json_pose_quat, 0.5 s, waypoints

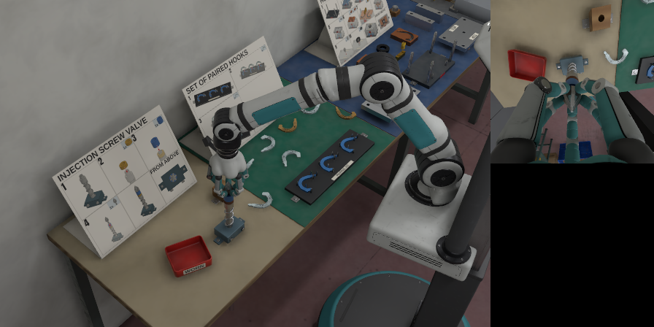R 576 276 208, 0 0 -100, -97 -25 0, 23, tips 0 -20 145, 19 -5 146, 11 16 145, -11 16 145, -19 -6 145. Base. Camera -34 1264 1512, 34 -61 -72, -87 -49 0
{"arm": {"position": [0.576, 0.276, 0.208], "rotation": [0.000, 0.792, -0.611, -0.001], "gripper": 0.023, "thumb": [0.000, -0.020, 0.145], "index": [0.019, -0.005, 0.146], "middle": [0.011, 0.016, 0.145], "ring": [-0.011, 0.016, 0.145], "little": [-0.019, -0.006, 0.145]}, "base": [0.000, 0.000, 0.000]}

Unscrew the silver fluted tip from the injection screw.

{"arm": {"position": [0.577, 0.275, 0.209], "rotation": [0.001, 0.734, -0.679, -0.001], "gripper": 0.026, "thumb": [0.000, -0.022, 0.145], "index": [0.021, -0.006, 0.145], "middle": [0.011, 0.017, 0.145], "ring": [-0.012, 0.017, 0.145], "little": [-0.020, -0.006, 0.146]}}
